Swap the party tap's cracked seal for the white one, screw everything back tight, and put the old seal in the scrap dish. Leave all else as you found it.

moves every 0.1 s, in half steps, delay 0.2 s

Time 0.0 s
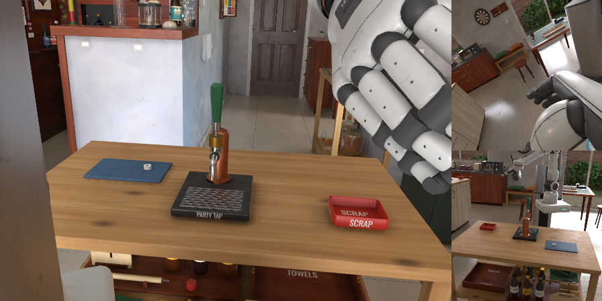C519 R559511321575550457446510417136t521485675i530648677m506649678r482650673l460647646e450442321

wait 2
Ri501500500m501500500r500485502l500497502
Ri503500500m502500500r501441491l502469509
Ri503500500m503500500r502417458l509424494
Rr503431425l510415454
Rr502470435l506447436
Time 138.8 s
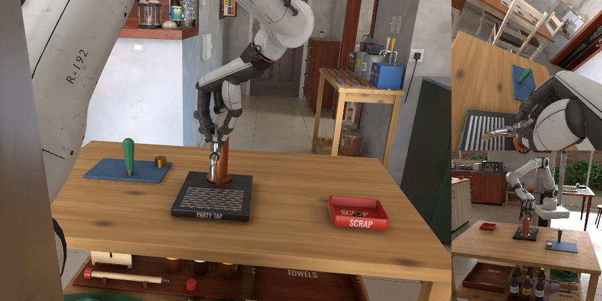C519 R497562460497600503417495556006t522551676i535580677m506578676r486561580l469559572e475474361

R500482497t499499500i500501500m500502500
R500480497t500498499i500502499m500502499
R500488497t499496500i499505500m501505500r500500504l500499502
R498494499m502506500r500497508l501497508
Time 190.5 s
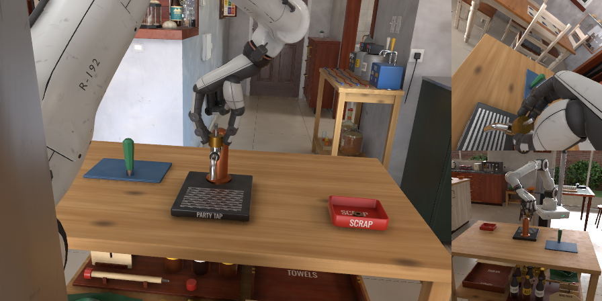C519 R497563461501600501407500536028t521542677i534592679m509591678r486557594l470555585e477479367

R500498497500512500500t503526492i498485496m500489496r500500496l501501496
R498496496500546500500t503527491i498484495m500489496r500500496l501501496
R498496496500576500500t504531489i497482494m500488495r500500496l501501496
R498496496501590498500t505535487i497480493m499486494r500500496
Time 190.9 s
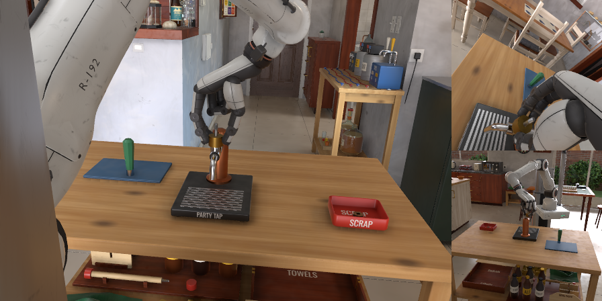C519 R497563461500600500410500543025t521544676i534591678m509589677r486557590l470556581e477479367

R498496496501590498500t506539485i496478493m499484494r499501496l500501497
R498496496503582497500r499501496l500500497
R498494496503572497500r499501496l500501497
R497496497503564497500i496478492r500501496l500501497
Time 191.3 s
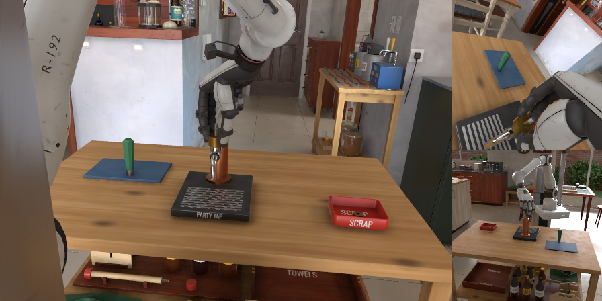C519 R497564460499600499455501589024t520544676i534591678m508588677r486557585l470557576e468468353

R497496497503558497500
R497496497503550497500r500502498l500501498
R498496499500544497500
R497496500500540497500
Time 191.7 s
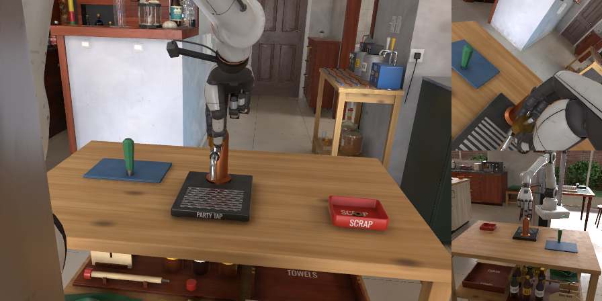C519 R497564460499600500500500600023t520544676i534591678m508588677r486558581l469558573e460463343

R497496500500538497500i497477492r499502499
R497496500500538497500
R497496500500538497500
R497496500500538500500
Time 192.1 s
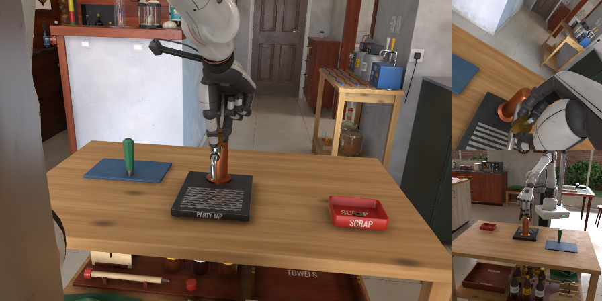C519 R497564460499600500531500595023t520544676i535590678m508588677r486560579l469559572e456461339

R497496500500540500500
R497496500498544499500t509539484i495478492
R497496500498548499500
R496496502498556499500
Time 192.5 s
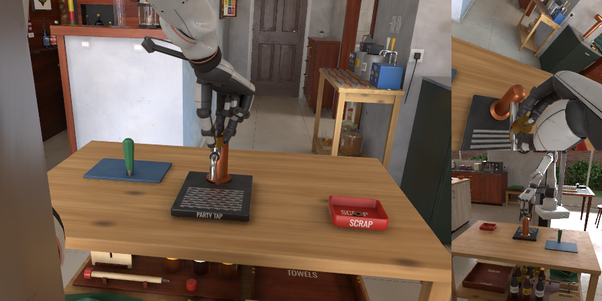C519 R497564460499600500557500582023t519544676i535590678m508588677r485561579l469559572e454461339

R496496502500568497500
R497496503500574497500
R497496503498550499500
hold
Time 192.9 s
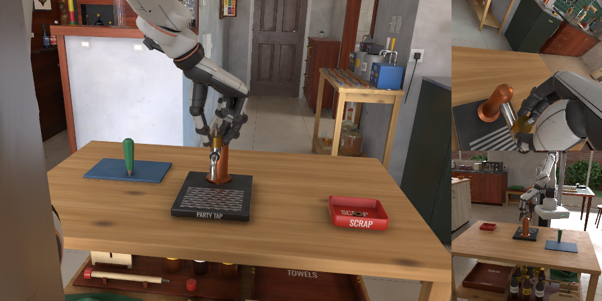C519 R497564460500600501588500548023t520544676i534590678m508588677r485561579l469559572e452462343

hold
hold
R499496502500508500500
R499496502500518500500
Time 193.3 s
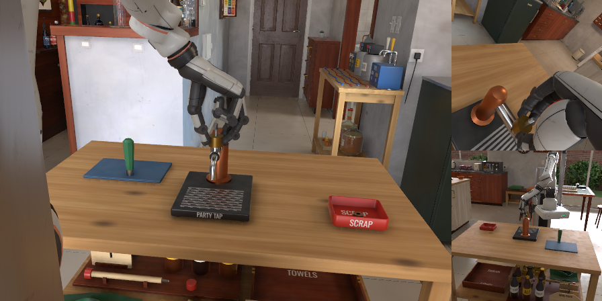C519 R497564460500600500594500534023t519544676i534590678m508588677r485561579l469559572e452464349

R499496502498522499500
R499496502500522500500
R499496502500520500500
R499496502499520502500
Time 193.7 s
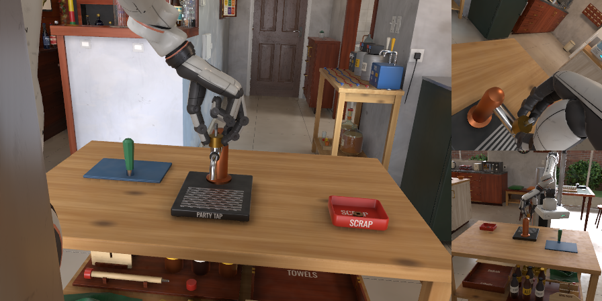C519 R497564460500600500598500521023t519545676i534590678m508588677r485561579l469559572e452465351

R499496502499520502500t510538484i496477491
R499496502500520500500
R500496500500522500500
R502496501500522500500
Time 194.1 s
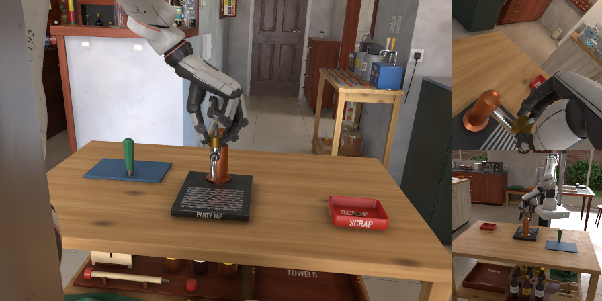C519 R496564460500600500600500506023t520545676i534591678m508588677r485561579l469559572e452467356

R500496503500522500500
R499494502500520500500
R500496503499520502500
R502496501499522502500
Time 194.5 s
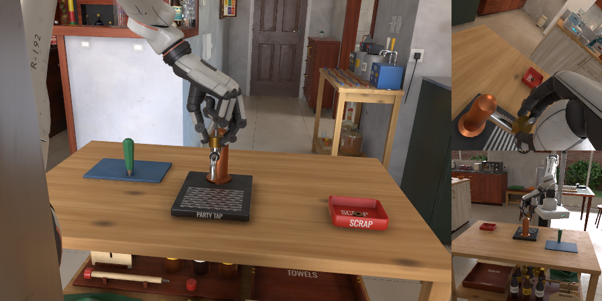C519 R496564460500600501599500489023t520544676i534590678m508588677r485561579l469559572e452469360

R500496500500522500500
R500496500500520500500
R500496500500522500500
R500494500500522500500
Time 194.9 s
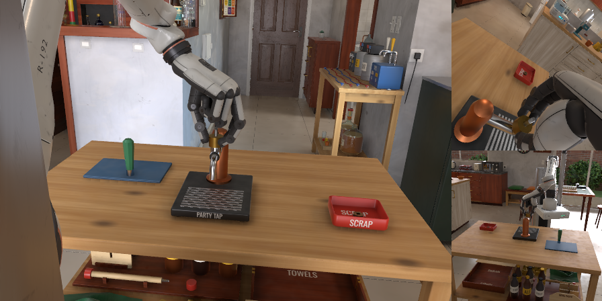C519 R496564460500600500597500474023t520544676i534590678m508588677r485561579l469559572e452471365

R500496500500522500500
R500496500499522502500
R500496500499522502500
R500496500500520500500
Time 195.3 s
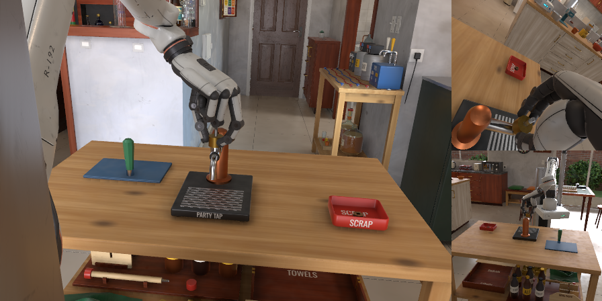C519 R496564460501600500591500459023t519544676i534590678m508588677r485561579l469559572e453474369

R501496498500516500500
R501496498500512500500t512538485i496477492
R500496497502508501500
R500496497500508503500
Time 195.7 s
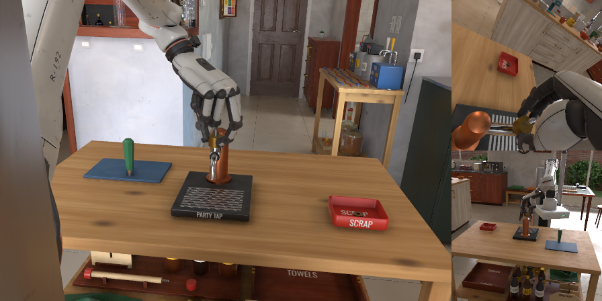C519 R496564461501600500585499448023t518544675i534590678m508589677r485561579l469559572e454477374

R500496497499510502500t514539485m500484493
R500496497500510500500
R500496497500508500500
R501496498500508500500
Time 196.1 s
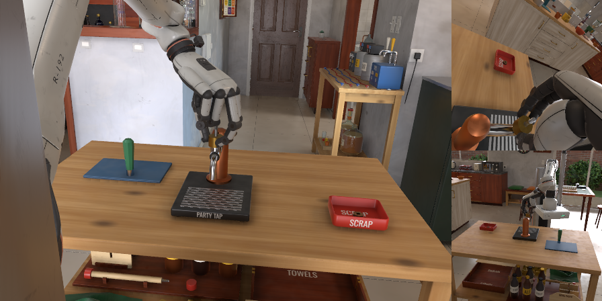C519 R496564461500600500582500443023t518545676i535590678m508589677r485561579l469559572e454479375

R501496498500510500500
R500496497502510501500
R500496497502508501500
R500496497500508500500
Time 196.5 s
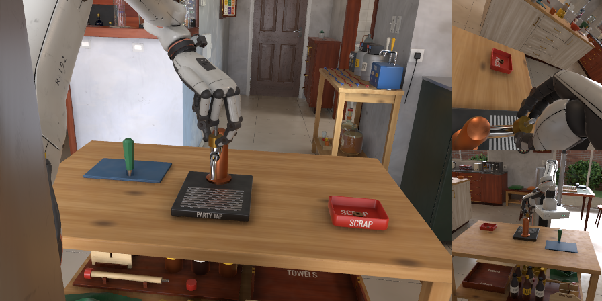C519 R496564461500600500579500439023t521544676i534589678m508589677r485561579l469559572e455480377

hold
hold
hold
hold
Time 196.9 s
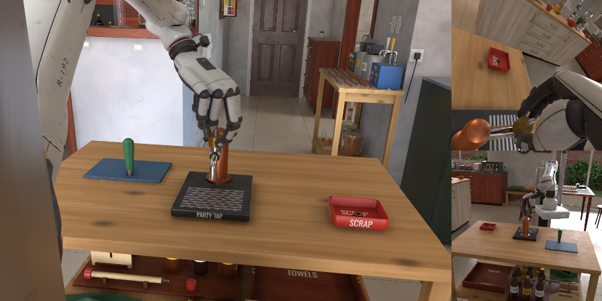C519 R496564461500600500577500436023t521544676i534589678m508589677r485561579l469559572e455481378

R498494496
hold
hold
R500498497500500500500
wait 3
R500496497t506524493i497486496m500490496
R498494496500500500500t501504499i499498499m500498499
Rt500499500i500501500m500501500
R498494496500496500500t500499500i500501500m500501500
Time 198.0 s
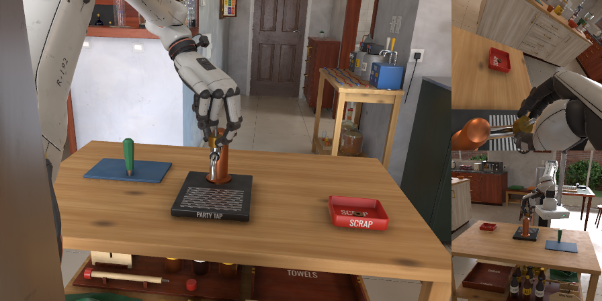C519 R496564461500600500578500437024t521544676i534589678m508589677r485561579l469559572e455481377

R500494497500470500500t500499500i500501500m500502500
R500496497500442500500t500499500i500502500m500502500r501500500l499500500
R500496497500428500500t500494500i500506500m500506500r501498503l500498503
R498496499503424500500t499500500i499497500m500498500r501496515l501496513
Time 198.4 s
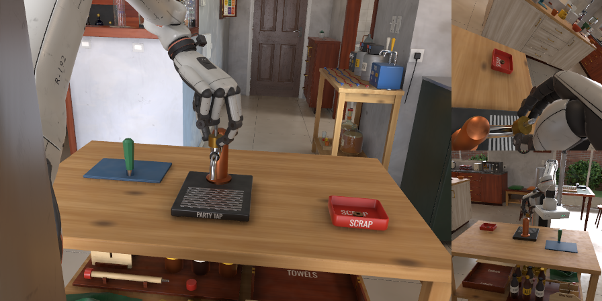C519 R497563461500600500583500445029t521541677i535591678m508591678r485561579l469559572e454478375

R497498497503422500500t500501500i499495500m500496500r500497514l502497512
R498498496503428500500t500501500r499499509
R500498497503456500500t500501500i500499500m501500500
Rt501515496i499492497m500494497r500500498l500500499
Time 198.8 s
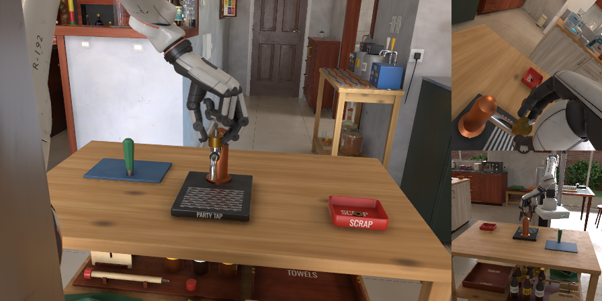C519 R497563461500600499600500498031t521539677i534591678m508592678r487557592l469555583e452468359

R497498500500498500500t503531490i498485495m500487494r500500496l501500496
Rt504535488i497482494m499484493r500500496l501501496
R498496499t503527492i497486496m499487495r500500496l501501496
Rt504528490i497485495m499486494r500500496l501501496
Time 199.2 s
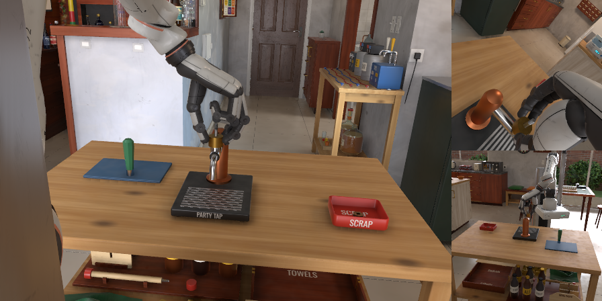C519 R497563461500600500598500518026t521543676i534590678m509590677r486557592l470555583e452466353

R500496497500510500500t505534487i497481494m500483493r500501496
R500496497500518500500t506539484i496479492m500481491r500501496l500501497
R500496497500522500500t507544481i496477491m499478490r500501496l500501497
R500496497500522500500r499501496l500501497
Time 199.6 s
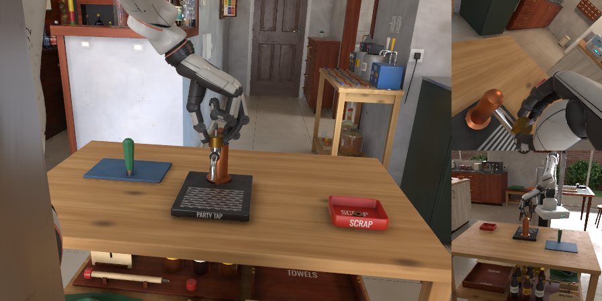C519 R496563461500600500599500515025t520544676i534589678m509590677r486557586l470557578e452466354

R500496497500522500500r499501497l500501497
R501496498500522500500t510543481r499502498
R500496497500522500500
R501496496500522500500r500502498l500501499
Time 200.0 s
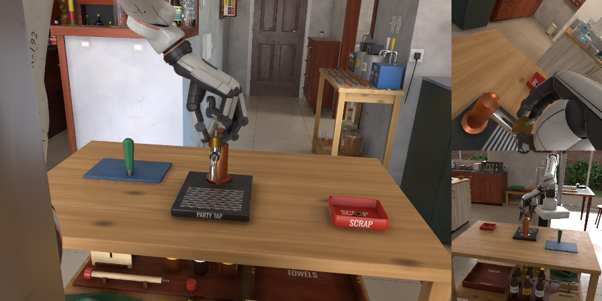C519 R496563461500600500600500500023t517545675i535589678m508590677r486558582l469558574e452468358

R501496496500522500500
R500496497499520502500t513543481i494477491r500502499
R500496497499516502500
R501496496500512500500t514542482
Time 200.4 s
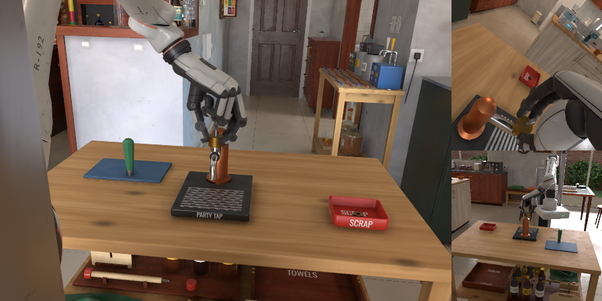C519 R496563461500600501599500484022t516545675i535588677m508590677r486560580l469559572e452470363

R500496494500508500500
R500496494500508500500
R500498497500500500500t515543482
hold
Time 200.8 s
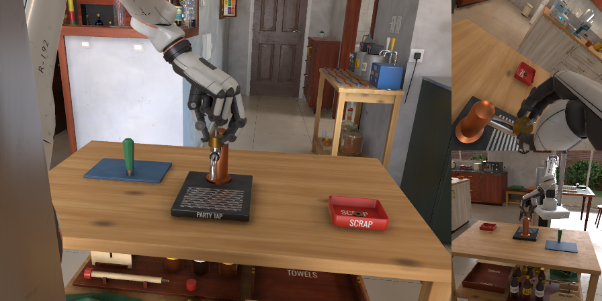C519 R496563461500600500597500476023t516545675i534588677m508590677r486561580l469560572e452472365

hold
hold
hold
R500498497500498500500t509529490i497485495m500485494
R500498497500494500500t502507498i499496499m500496499
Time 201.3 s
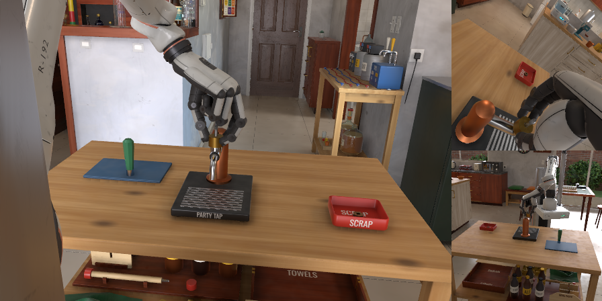C519 R496563461500600500597500476023t519545675i534588677m508590677r486561580l469560572e452471365

R500498497500492500500t500499500i500501500m500501500
R500494497500492500500
R500474497m500501500
R500448497t500500499i500501500m500501500
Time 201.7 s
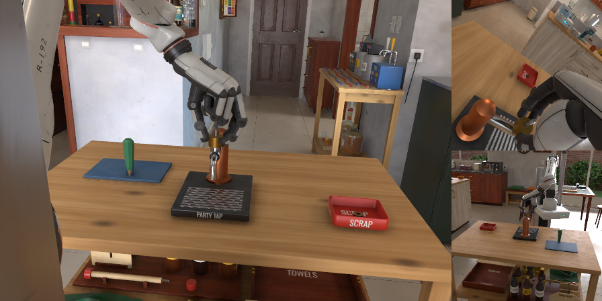C519 R497563461500600500598500482027t519543676i534590678m508591677r486561580l469560572e452471364

R498428499t500493500i500505500m500506500r500499502l500499502
R496424499501498498500t501490500i500508500m501508500r500500505
R488446505504488498500t502492501m501505500r500499506l501497507
R474472512506476500500i499504500r500499504l502496506
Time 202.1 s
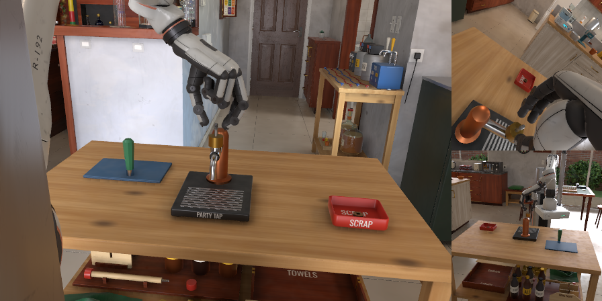C519 R496551461500600500599500483034t519539675i534594678m508596677r486561581l468559573e452469361

R466492518508468499500r500496506l501498507
R463500518511466496500r500497505l501499505
R463504518512464495500r500498505l500501504
R463506518512464495500r500500503l501500502
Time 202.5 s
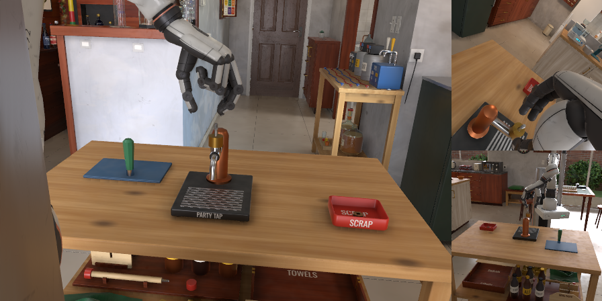C519 R491546465501600505600499502044t521533676i533599678m509599677r486558588l469555581e450466355

R466508518511464496500r500500503
R467508517511464496500l501500501
R469508515511464493500
R469510515509464492500
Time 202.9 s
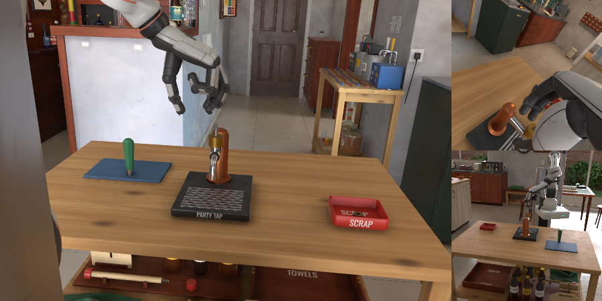C519 R483548470502599513596494529044t521533676i533599678m509599677r486557593l470555584e448463348

R469510515508462494500
R469510515508462494500
R471510515506464492500
R470512517504464493500
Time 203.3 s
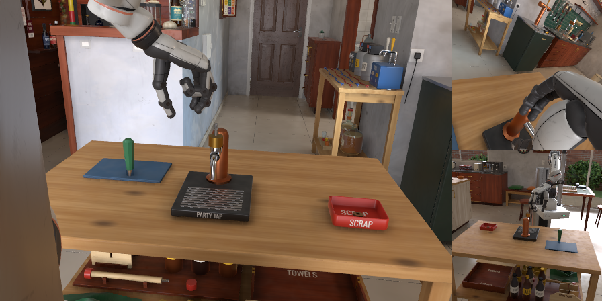C519 R476550474503598519584487553044t521533676i533599678m509599677r486557594l470556585e448462342

R470510517504462493500
R473510516504462493500
R473510516501464493500
R473512516498464493500
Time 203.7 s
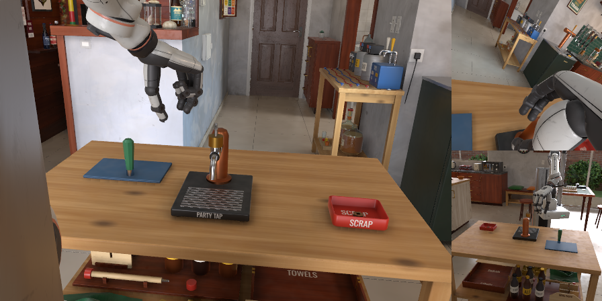C519 R470553478504597523564480574044t521533676i533599678m509599677r486557594l470556585e448461340

R473512516498464493500
R474512518498464493500
R476512516497464495500
R477512515495468496500
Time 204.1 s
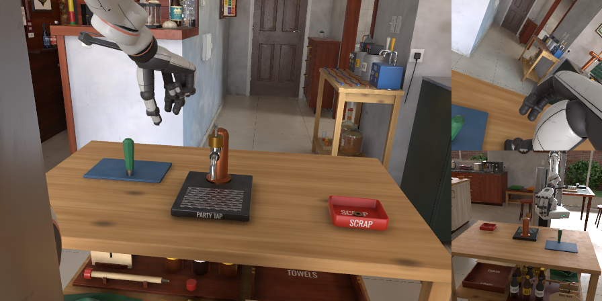C519 R464555482504597522541478589044t521533676i533599678m509599677r486557594l470556585e448461341

R480510514495470496500
R480508514497472497500
R480510514494472498500
R479510516494472498500
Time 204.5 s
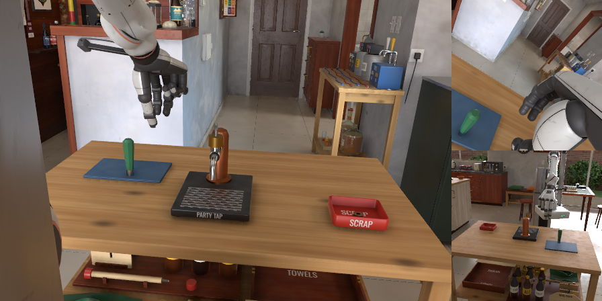C519 R458558485504598519517481597044t521533676i533599678m509599677r486557594l470556585e449462345

R477512515494472498500
R476512516491468498500
R473514519490466499500
R471516522489464501500
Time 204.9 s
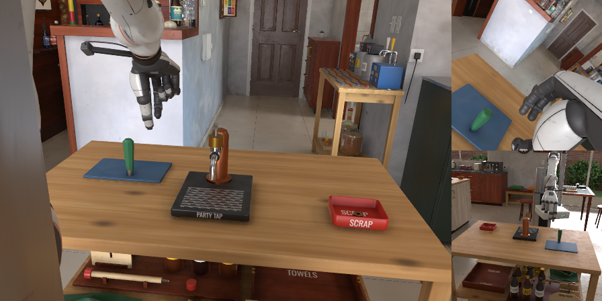C519 R454561488503599514495486599044t521533676i533599678m509599677r486557594l470556585e450464350

R468518522489464501500
R468518522490466502500
R469520521490468502500
R474520518492472503500
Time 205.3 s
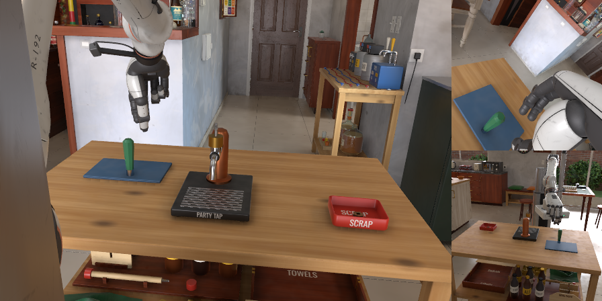C519 R447564493502600506469495595044t521533676i533599678m509599677r486557594l470556585e452469361

R478518513495476503500
R485510508496484502500
hold
R498500499
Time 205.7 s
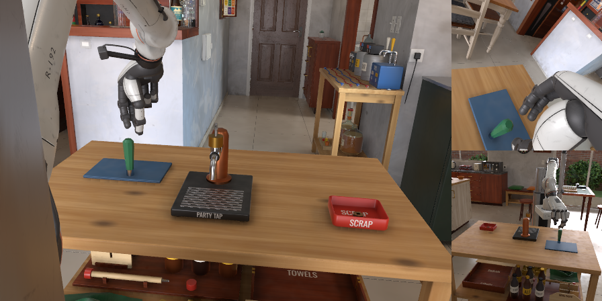C519 R441568497501600501450500587044t521533676i533599678m509599677r486557594l470556585e453475371

hold
R501498498
R501498498
hold
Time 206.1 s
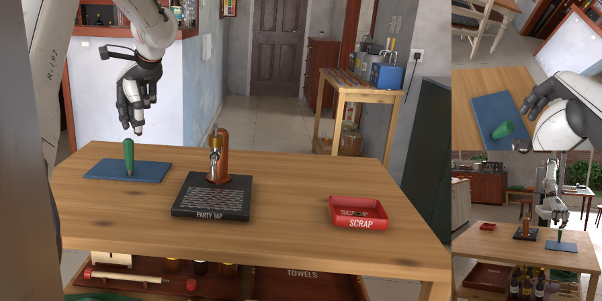C519 R441569497501600500449500586044t521533676i533599678m509599677r486557594l470556585e453476372

R500500500
hold
R501500498
hold
hold
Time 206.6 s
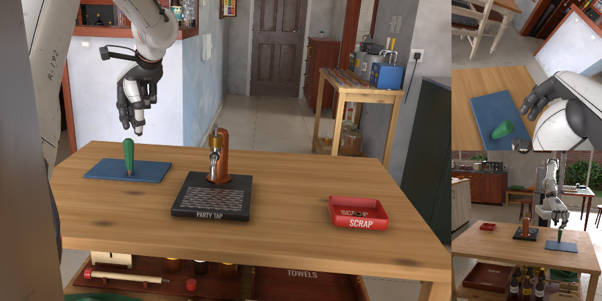C519 R441569497501600500450500586044t521533676i533599678m509599677r486557594l470556585e453477373

R488512490t500502500i500499500
R476528482t501506499i500498500m500498500r500500499l500500499
R477538483t500501500i500499500m500499500r499500500l500499500
R489536491t501506500i500498500m500497500r500500499l500500499
R497532495t500499501i500499501m500499501r500500501l500500501
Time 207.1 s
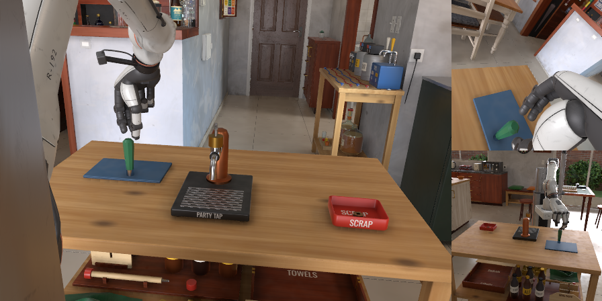C519 R438572496500600500450500586042t521535676i533598678m509598677r486557594l470556585e452476372

R500526497t500503500i500497500m500496500
R500512497502500501500t500503500i500495500m500496500l501500500
R501502498t500504500i500494500m500495500
Rt500503500m500496500
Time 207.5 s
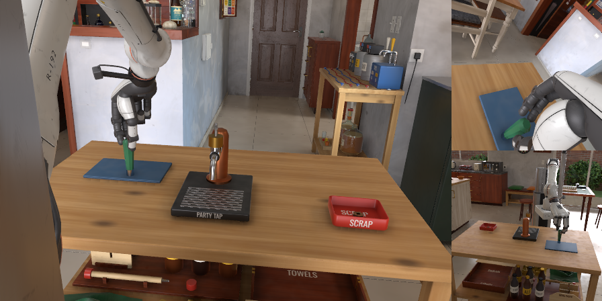C519 R437580495501600500450500586037t522538676i533596678m509596678r486557594l469555585e452477373

Rt499503500i500495500m500495500
Rt499503500i500494500m500495500
Rt500503500i500494500m500495500
Rt500499500i500500499m500495500
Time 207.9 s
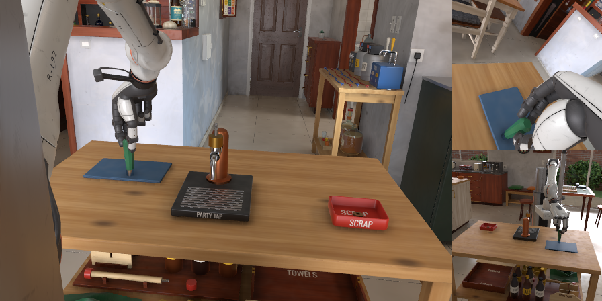C519 R437580495500600500450500586026t522542676i533590678m509590678r486557594l470555585e452477373

Rt501508498i499496498m500497498r500500499l500500499
Rt502519495i499491497m500494497r500500496l500500497
R498492499t502525493i498488497m500492496l501500496
R498482499t502519495i499490498m500493497r500500496l501501496
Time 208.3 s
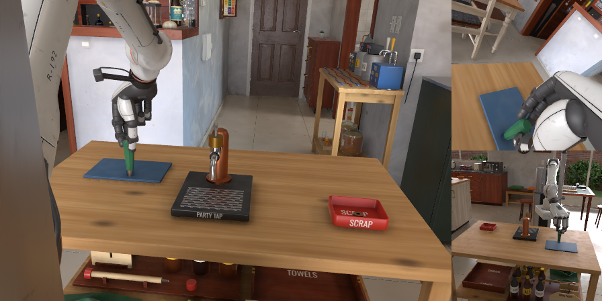C519 R437580495500600500450500586023t521542677i533587678m509585678r486557594l470555584e452477373

R500478497t502519495i498489497m500492497r500500496l501501496
R503476497501498498500t502519494r500500496l501501496
R511466491508494499500t502521493i498488496m499491496r500501496
R521456481515490497500t502524492i498487495m499489495r500501496l500501497
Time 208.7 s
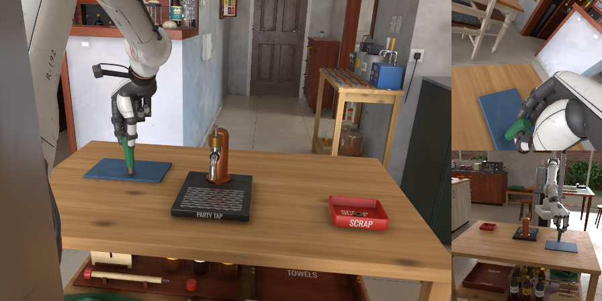C519 R437578495500600500450500586021t521544676i534587678m509586678r486557588l470556579e452476373

R532454475522486495500t503526491i497486495m499488494r500501496l500501497
R537452472528484495500m500488495r499501496l500501497
R540454468529482493500
R541456467531482492500r499502498l500501498
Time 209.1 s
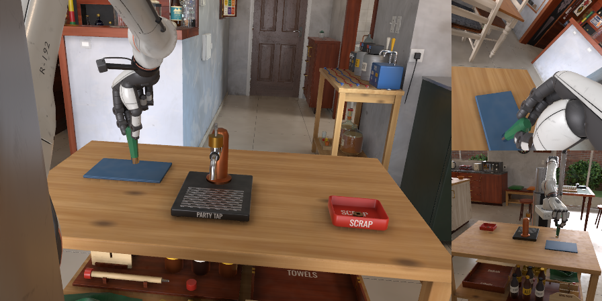C519 R441569492502599512443491582020t521545676i534587678m509586677r486557583l470558575e453471365

R544458467529480491500
R547458467526478488500
R552454463524476487500r500502499l500501500
R558448460520474486500
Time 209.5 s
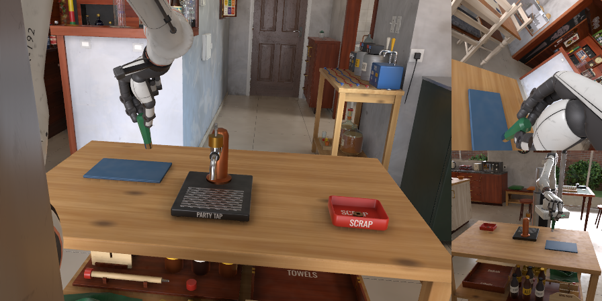C519 R450559487505593535432477569020t521545676i534587678m509586677r486559580l469559573e455465352

R564442460509472484500
R572438459499470483500
R572438462486470485500
R565446467476472488500
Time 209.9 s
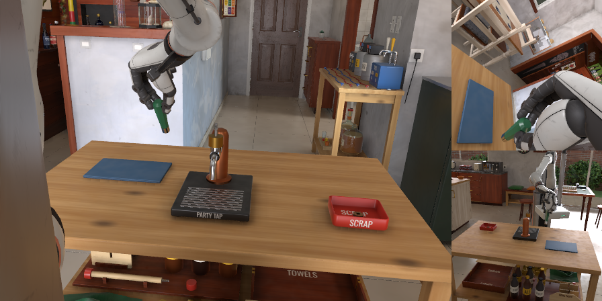C519 R463548479506586551418476551020t521545676i534587678m509586677r486561580l469560572e456462343

R560452473468476491500
R558456476464478493500
R556462477463480497500
R554464477463482497500
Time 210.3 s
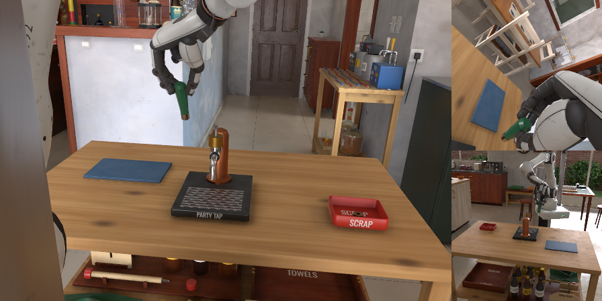C519 R477536472504591541407489534020t521545676i534587678m509586677r486561580l469560572e461464347

R551468478464484499500
R549472479466486500500
R548484478469486500500
R544496480473488501500
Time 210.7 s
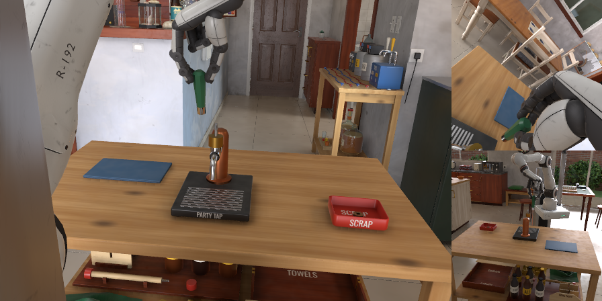C519 R488528466502598519402497522020t521545676i534587678m509586677r486561580l469560572e471473362

R527506487482494500500
R511512493490498499500
R500512494
R498510496
